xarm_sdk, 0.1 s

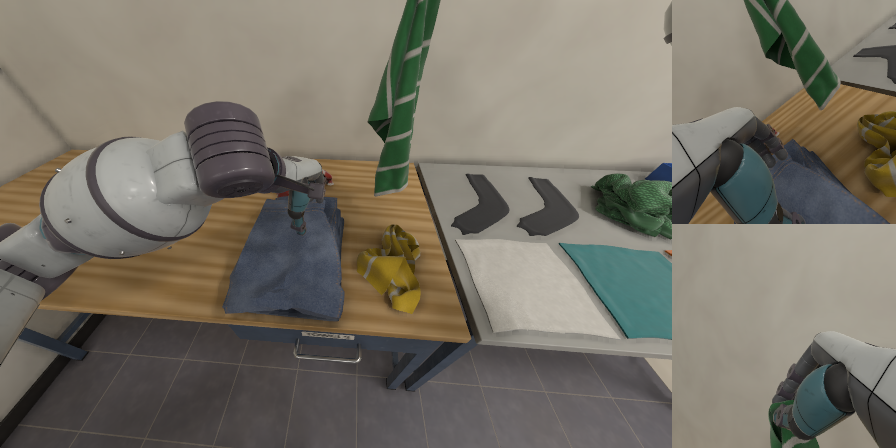R 828 -114 1383, 23 88 -42, 88 0 47, 0, tips 20 48 153, 30 65 155, 6 59 154. L 600 99 997, 13 -2 -99, -97 18 -13, 75, tips 21 -10 153, 30 -106 155, 6 -106 155. Base. Head 5 45. Camera 235 7 1327, 70 6 -71, 9 -100 0
right.set_servo_cartesian([827.9, -113.9, 1382.6, 132.1, -50.7, 130.5])
right.set_gripper_position(0)
right.move_thumb(20.3, 47.6, 153.0)
right.move_index(29.8, 64.8, 155.3)
right.move_middle(6.2, 59.3, 153.7)
left.set_servo_cartesian([599.6, 99.2, 997.1, -172.5, 0.0, -100.7])
left.set_gripper_position(537)
left.move_thumb(20.9, -10.1, 152.8)
left.move_index(29.9, -105.5, 154.7)
left.move_middle(5.9, -105.8, 154.6)
base.move(0.0, 0.0, 0.0)
head.move(5.0, 45.0)

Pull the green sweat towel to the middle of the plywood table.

right.set_servo_cartesian([801.5, -112.4, 1406.4, 129.4, -51.2, 133.6])
right.move_thumb(24.7, 76.9, 140.8)
right.move_index(28.3, 43.2, 145.5)
right.move_middle(7.0, 51.7, 149.5)
left.set_servo_cartesian([599.7, 99.2, 997.3, -172.4, 0.1, -100.6])
left.set_gripper_position(536)
left.move_thumb(20.9, -10.2, 152.8)
left.move_index(29.9, -105.6, 154.8)
left.move_middle(5.8, -106.0, 154.6)
base.move(-0.2, 0.0, 0.0)
